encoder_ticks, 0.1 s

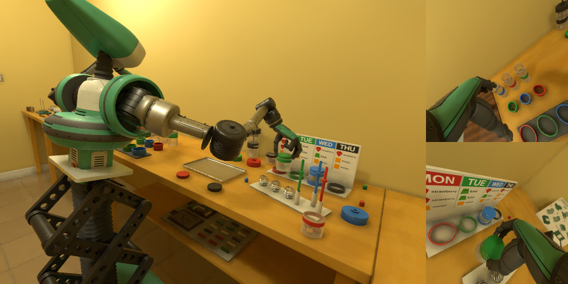R joints 60 62 -37 86 -145 96 -109, 558 -506 136, -2 1 -100, 44 -90 -2, 51, tips 14 12 124, 25 79 125, 6 79 125, -10 43 56, -22 42 51. L joints -6 82 59 123 90 -99 26, 378 382 340, 0 0 -100, -100 0 0, 96, tips 15 12 123, 21 -106 124, 4 -106 125, -13 -107 122, -28 -104 102. Torso joints 233. Base. Camera -322 -833 408, 75 62 -25, 64 -76 5
2727,2749,1621,3028,404,3142,803,51,14,12,124,25,79,125,6,79,125,-10,43,56,-22,42,51,1975,2985,2718,3443,3071,925,2347,96,15,12,123,21,-106,124,4,-106,125,-13,-107,122,-28,-104,102,233,0,0,2048

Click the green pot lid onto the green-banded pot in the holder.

2824,2651,1582,2846,351,3070,707,36,18,48,115,22,60,121,6,62,120,-10,43,55,-22,42,51,1975,2984,2718,3443,3070,925,2346,96,15,12,123,21,-106,124,4,-106,125,-13,-107,122,-28,-104,102,233,0,0,2048
